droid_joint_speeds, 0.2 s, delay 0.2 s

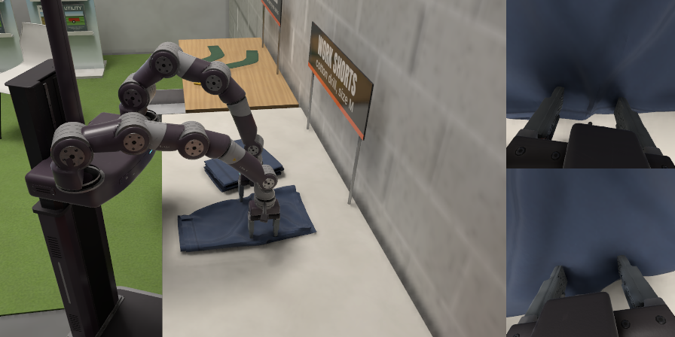R joints -29 82 9 41 0 47 -85, 534 69 820, 0 0 -100, 92 40 0, 72. L joints 10 44 52 63 0 21 -76, 447 255 819, -1 0 -100, -92 -40 1, 72. Torso joints 798. Base. Camera 780 -1119 1857, -20 82 -54, 97 25 2

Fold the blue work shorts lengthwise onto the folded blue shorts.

[-0.01, 0.00, 0.01, 0.01, 0.00, -0.01, 0.01, 0.23, 0.00, 0.02, -0.01, -0.02, 0.00, 0.01, 0.00, 0.24, 0.000, 0.000, 0.000, 0.00]
